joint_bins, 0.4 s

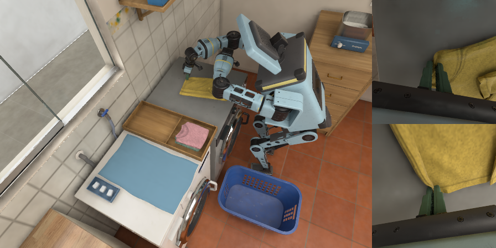R joints 125 10 -91 54 -93 79 -136, 693 -74 865, 20 7 -98, -1 100 7, 3. L joints 127 -7 -91 84 86 -89 88, 452 -130 867, 14 0 -99, 8 100 1, 9. Torso joints 322. Base. Camera 250 1072 2023, 24 -53 -82, -95 -28 -10

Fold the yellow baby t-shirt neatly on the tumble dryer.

128 128 128 128 128 128 128 6 128 130 128 131 128 128 128 9 128 128 128 128
